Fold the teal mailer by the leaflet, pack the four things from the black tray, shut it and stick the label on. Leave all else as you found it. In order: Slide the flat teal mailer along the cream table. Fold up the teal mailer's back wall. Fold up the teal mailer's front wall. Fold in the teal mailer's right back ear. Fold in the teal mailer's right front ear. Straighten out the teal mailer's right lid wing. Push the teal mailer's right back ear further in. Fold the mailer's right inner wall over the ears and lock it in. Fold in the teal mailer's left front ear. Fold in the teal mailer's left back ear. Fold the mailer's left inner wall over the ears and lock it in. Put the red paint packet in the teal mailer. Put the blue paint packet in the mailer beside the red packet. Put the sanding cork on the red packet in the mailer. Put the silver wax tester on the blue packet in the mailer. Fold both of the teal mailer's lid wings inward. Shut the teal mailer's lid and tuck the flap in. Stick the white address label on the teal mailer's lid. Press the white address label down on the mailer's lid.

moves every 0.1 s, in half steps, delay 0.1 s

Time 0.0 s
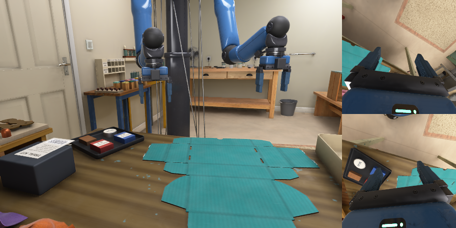C515 R485541448500600500599500514094e469502523 L598534452500600500599500514094e579498526

hold
B502502497
B506505490
B513510481
B520516471
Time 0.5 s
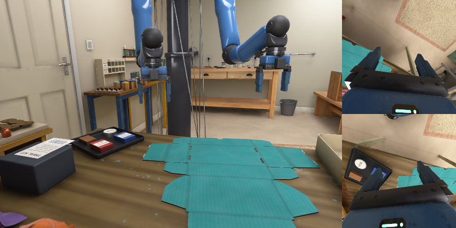C515 R484541447500600500599500512094e469502523 L597534449500600500599500512094e580498524

B525520463
B530523457
B533525452
B535527449
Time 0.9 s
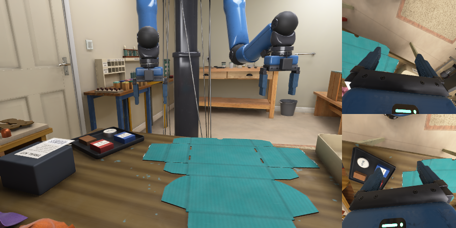C515 R481541441500600500600500500094e474502519 L593534429500600500600500500094e584498508

B535527448
B534526449
B532524452
B529522457
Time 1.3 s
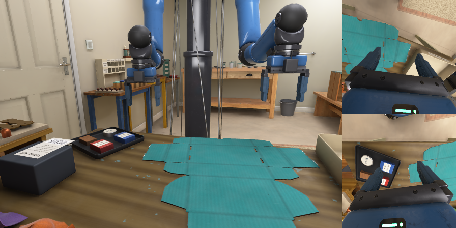C515 R474541433500600500599500484094e480502512 L584534404500600500599500484094e587498484

B525520463
B519518472
B513514481
B506508490
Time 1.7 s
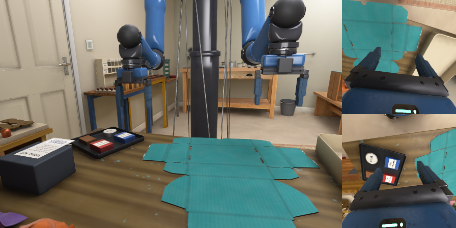C515 R467541430501600500596499473094e483502506 L573533390501600500596499473094e586498465

hold
hold
hold
hold
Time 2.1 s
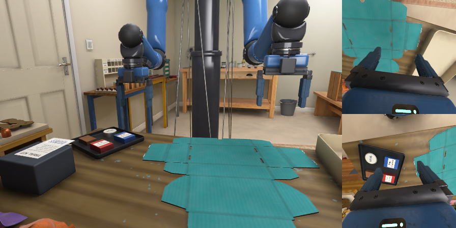C515 R468541430500600500596500472094e484501504 L574534388500600500596500472094e587498462

hold
hold
hold
hold
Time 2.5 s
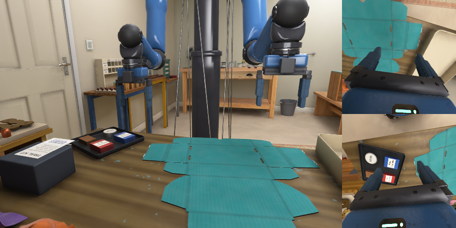C515 R468541430500600500596500472094e484501504 L574534388500600500596500472094e587498462

hold
hold
R502512497e499512509 L502514497e496512507
R502526497e499526509 L502528497e496526507
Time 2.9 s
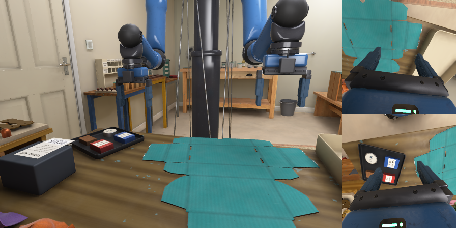C515 R468541430500600500596500472094e484501504 L573534388500600500596500472094e587498462

R502534497e498536508 L502536497e496536507
R502530497e498532508 L502532497e497532505
R501518498e498518508 L501518498e497518505
R501506498
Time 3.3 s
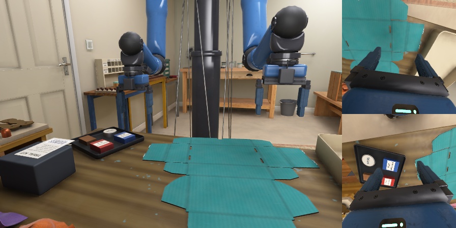C515 R468547430500600500596500472094e484507504 L574540388500600500596500472094e587504462

hold
L502504497
hold
R502504497500500500496 L502504497500500500460
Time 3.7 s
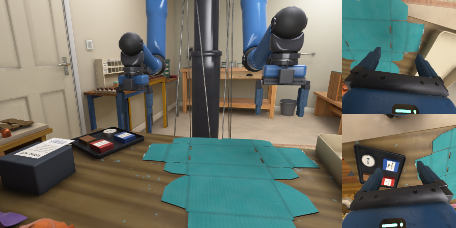C515 R468547430500600500596500472094e484508504 L574540388500600500596500472094e587504462

R517508487497498501500 L498508508491508495460
R538512476492496502500 L495512520480516491460
R548512470489496503500 L496512526475520488500
R550512469489496503500 L497512528473522487460
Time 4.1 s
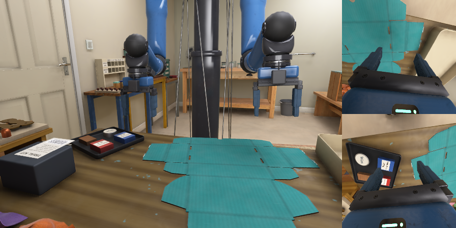C515 R473549426499600496597500474094e485508504 L573541391505599490593492465080e587506468

R551512468490496501500 L495514527473522487460
R551514468488496500500 L496514526473522487466
R549514468488496500500 L496514526474522485500
R549514468490496501500 L495514527476520486500
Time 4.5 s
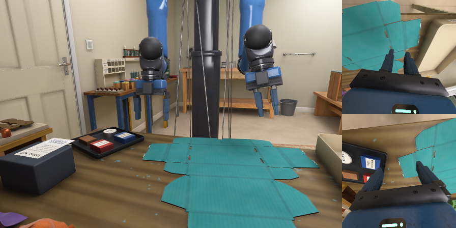C515 R485551420498599488597499477090e487508504 L572543398512594468584474453025e589510486

R550514469489496503500 L494514526475520488500
R550514469489496503500 L495514527473522487500
R550514469490496501500 L495514527473522487500
R550514469488496500500 L496514526475522488500
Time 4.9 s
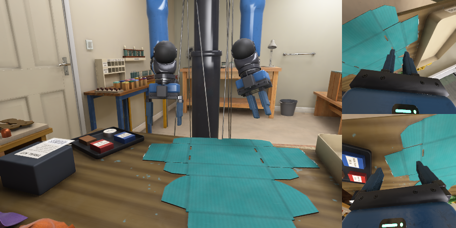C515 R495554413496598480598500480090e490508503 L570546405515584448572455448025e595509503

R549516468488496500500 L496514526475522488500
R549514468489496503500 L496514526473522487500
R549514468489496503500 L495516525473522487500
R550514469490496501500 L495518525475522488500
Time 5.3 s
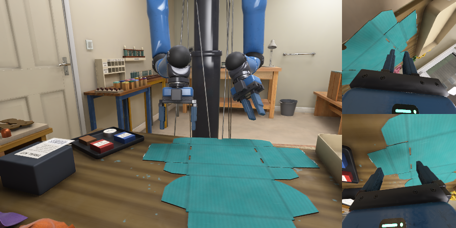C515 R506556407496596471599499483090e493507500 L569548411513570430558437448025e605506516

R551514468490496501500 L492520525475522488500
R551514468490496501500 L489522523473522487500
R549514468489496503500 L488524521473522487500
R549514468487496502500 L486526520475522488500
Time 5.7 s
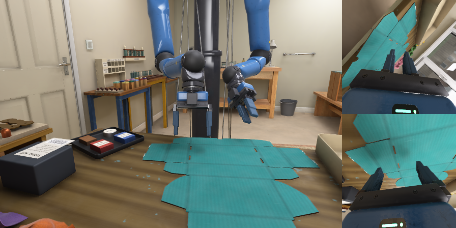C515 R517559401495593464599500486090e496505497 L566552417506553416542422453025e616502521

R550516469488496500500 L483528520475520488500
R550516469490494501500 L480530518473520487500
R542522471492496502500 L479534516473522487500
R535528472493498500500 L477534515473522487500
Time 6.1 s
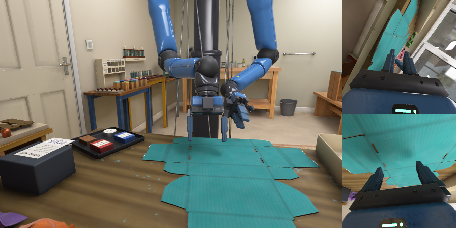C515 R528562394495590456599500490090e500504493 L562558422496536407526410465025e624501517

R520534477496498500500 L476534516473522487500
R507534483 L476534516475522488500
R501530491 L476536516475522488500
R501522494 L476536516473522487500
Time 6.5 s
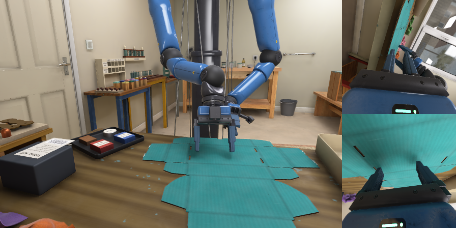C515 R531568390496588454600500490090e503501488 L556565427483517403512403480025e623503509

R500520496 L477534515473522487500
R501518498 L479534513475520488500
R500516500 L484526507484514491500
hold
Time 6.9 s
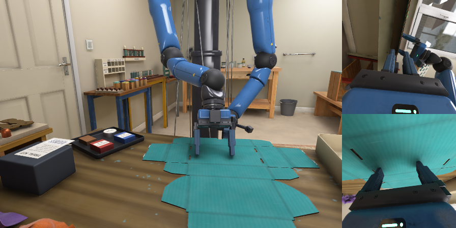C515 R531570390495588453600500490090e504501487 L551572432468500405501400499025e615506502

hold
hold
hold
L502504492
L504506489
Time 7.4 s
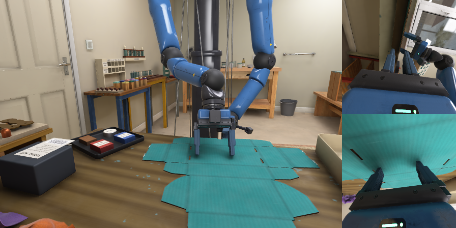C515 R531570390495588453600500490090e504501487 L551572432467500405500400500025e613507502

L504506489
L503506490
hold
hold
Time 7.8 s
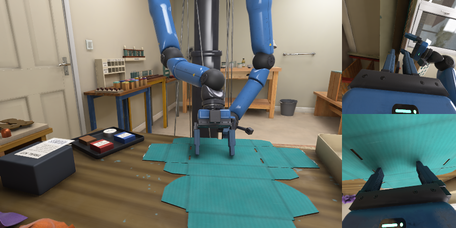C515 R531570390495588453600500490090e504501487 L551573431467500405500400500025e612507502

R502518517502504501500
R500520535502508501500
R500520547503510499500
R501520549504510500500
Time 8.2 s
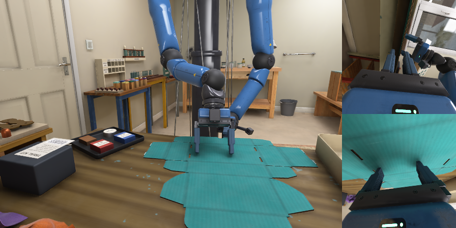C515 R531570393494587452599500487090e503502490 L551573431467500405500400500025e612507502

R502520548505512499500
R502520548505514499500
R505520547504514500500
R504520549503512499500
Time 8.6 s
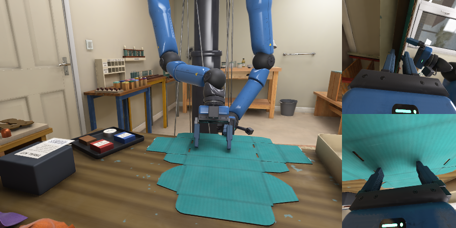C515 R532570403489587453598500478090e502505497 L551573431467500405500400500025e612507502

R501520549505512499500
R499520548505512499500
R500520547505510499500
R500520544505508499500
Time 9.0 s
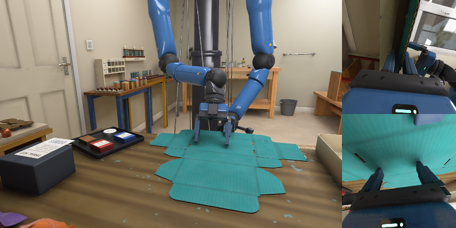C515 R533570411486587453596500471090e500507504 L551573431467500405500400500025e612507502

R499520530
hold
hold
hold
R491488504505502491460
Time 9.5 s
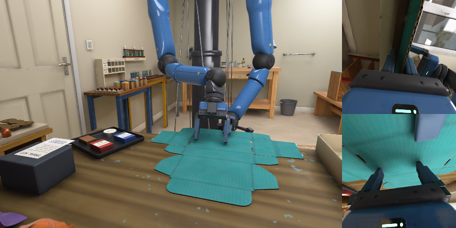C515 R533570417484587454595500468090e499508507 L551573431467500405500400500025e612507502

R482458503505504484460 L502502492
R475454492504506474460 L499498481
R467474492505508468500 L498498471498498499476
R464482490503510467500 L497500477
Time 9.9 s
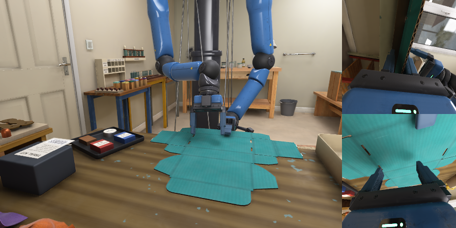C515 R529563417494590457593490465090e495509510 L551573430467500405500400500025e612507503

R464484490501510466460
R465486489502508464460
R465486489503508467460
R465484489503508467460
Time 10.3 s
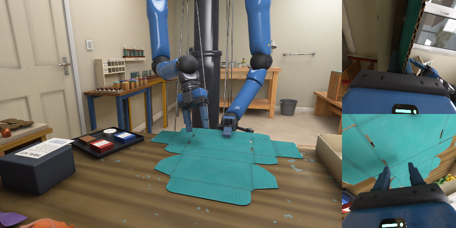C515 R521559415515590459585467459050e490509514 L550572428468500405499400500007e610507504

R466484491504508465460
R464484490504510465467
R464486490503510467500
R465486489501508466500
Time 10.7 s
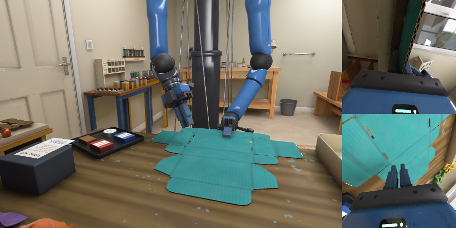C515 R513555414536584459570447452010e488510516 L550572428468500405500400500007e610507504

R465486489502508464500
R465484489504508465500
R467486490505508468500
R468490488506506466500
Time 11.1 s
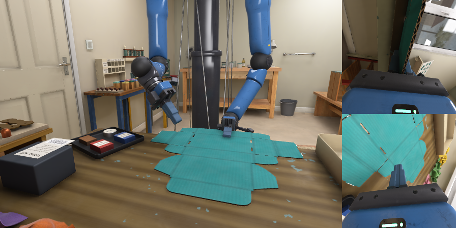C515 R505551412554573458550432447000e486509514 L550572428468500405500400500007e610507504

R470492487509506466500
R472496484510504467500
R475500483510502467500
R476502481512500468500
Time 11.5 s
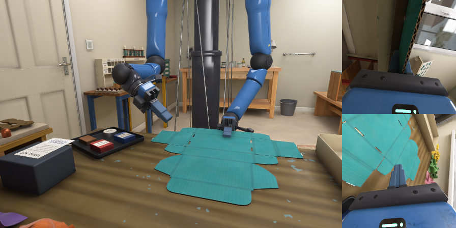C515 R498548410570559459529424441000e483508508 L550572428468500405500400500007e610507504

R478504482515500467500
R478504482515500467500
R478504482514500469500 L503498495
R478504482514500469500 L503474495
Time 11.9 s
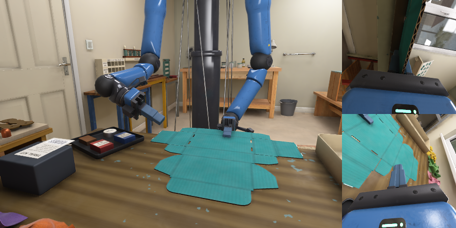C515 R492548406583542464509426434000e476505497 L550572428468500405500400500007e610507504

R478504482514500469500 L501450494
R480504483514500469500 L501442494
R481504484512500472500 L501444494499502502500
R488504488508500482500 L501442494
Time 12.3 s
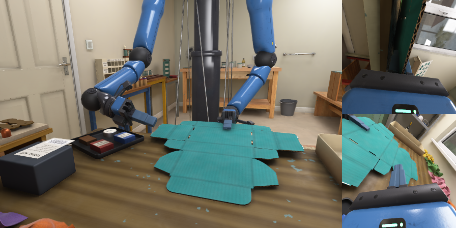C515 R487548403591524467491433426000e467498484 L550563427468501405499400500007e618505508

L501438494
R501504498 L501438494
L501436494
L501436494
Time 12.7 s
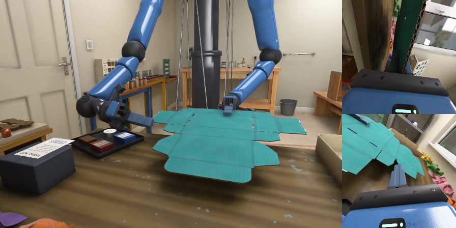C515 R485548401593517468486436424000e463494478 L549549427468501405499400500007e625501513

L501438494
L501458494
hold
L503500495
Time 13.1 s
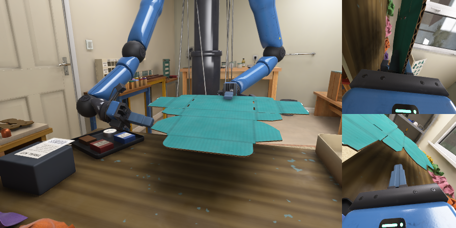C515 R485548402593518468486436424000e463494478 L549536427468501405499400500007e631498516

hold
hold
hold
R502504497 L503502495499500502500
R503506495
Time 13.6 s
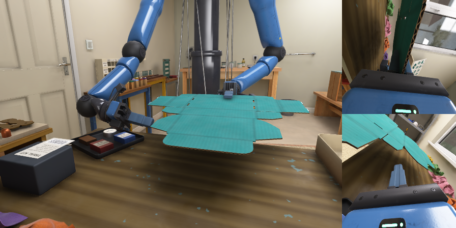C515 R485548402593518468486436424000e463494478 L549536427468500405500400500007e631498516

hold
hold
R508502495
R540502487501500498500
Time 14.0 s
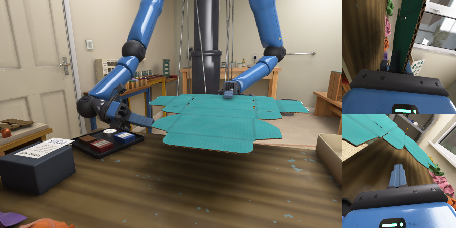C515 R486548401593518468486436424000e463493477 L549536427468500405500400500007e631498515

R578502478
R597500473
R592496473500502500500
R568478482
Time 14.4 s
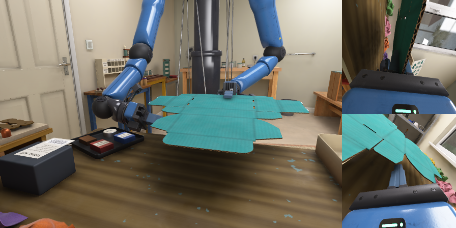C515 R502548397593517468486437424000e470496478 L549536427468500405500400500007e631498515

R542458492 L503504495
R521440500502500504500 L502510497
R509434508502500508500 L501516494
R508456514500500512500 L501526494
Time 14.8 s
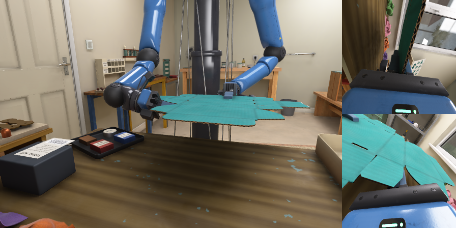C515 R510537396593520468487437423000e477501486 L549537428468499405501400501007e631498515

R511484520497498512500 L504536493
R513508526493496512500 L503550490
R515526530490494513500 L502560489
R518542536491494516500 L502566489
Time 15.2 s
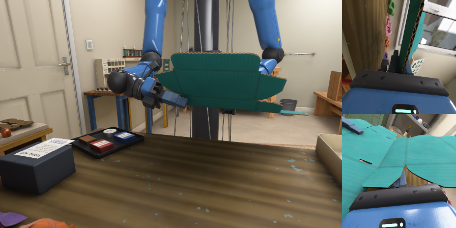C515 R512534401591528468494434425000e480505494 L549544428467497406503400502007e628500513

R521552543493494517500 L502572489
R523564548492494518500 L501572487
R521572547491492523500 L500570484
R520578544492490525500 L502568485
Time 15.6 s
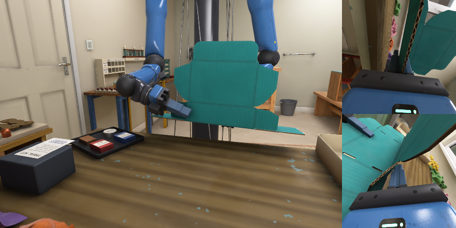C515 R515545410587538469506429430000e483507502 L549558429466497406503400502007e621503509

R519580539494490526500 L501564487
R515576534494490526500 L501550487
R512566528494490526500 L501536487
R512554523497488524500 L502522485
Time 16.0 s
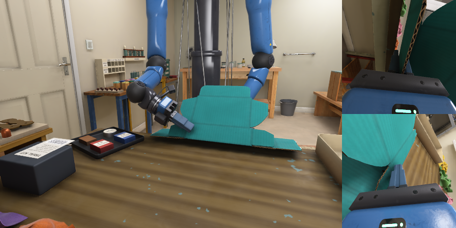C515 R517560417580552470524427436000e485509508 L550570429465499406500400501007e613507505

R511546520498488522500 L499510481
R510538518499490518500
R510536518502490513500
R510536515
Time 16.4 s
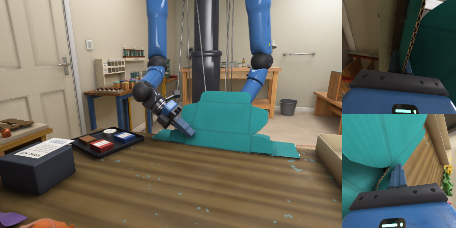C515 R518565418573562471537429441000e486509510 L550572429465500406500400500007e611507504

R510536515505494503500
R510536515
hold
hold
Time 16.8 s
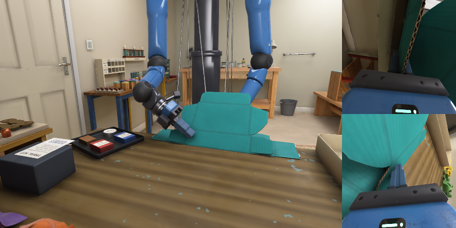C515 R518565418573562472538428442000e486509509 L550572429465500406500400501007e611507504

hold
R508534514
hold
hold
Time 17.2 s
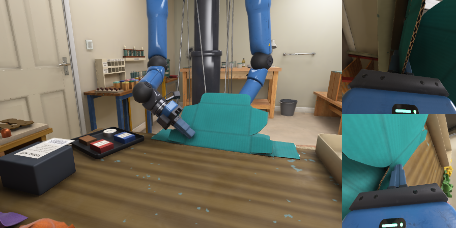C515 R518566418573562472538428442000e486509509 L550572429465499406500400501007e611507504

hold
hold
R507528511505496503500
R504510505506498494500
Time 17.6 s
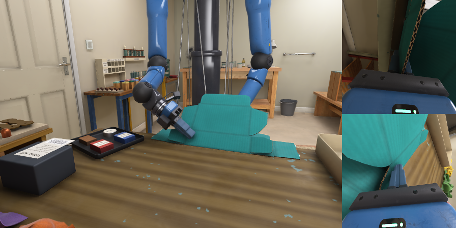C515 R518566418573562472538428442000e486509509 L550572429465499406500400501007e611507504

R499488495505500484500
R491476476500500477500
R484474460495500474500
R480484456490498478500
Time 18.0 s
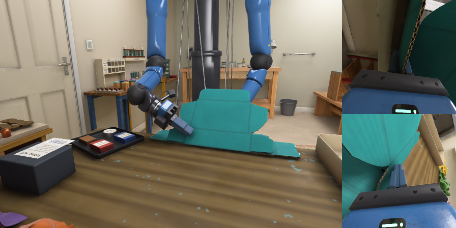C515 R516561415581551471527424441000e485508507 L549572428466500406500400501007e610508504

R481496461486494485500
R483504469484492495500
R485506477485492503500
R486508485488494509500
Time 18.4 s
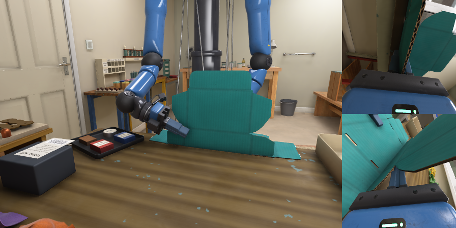C515 R512560407587540470522416451000e481505496 L549572427467500406500400500007e610508504

R484510488492494514500 L503504495500498500500
R471508486492494521500
R461506484494492526500
R472506488
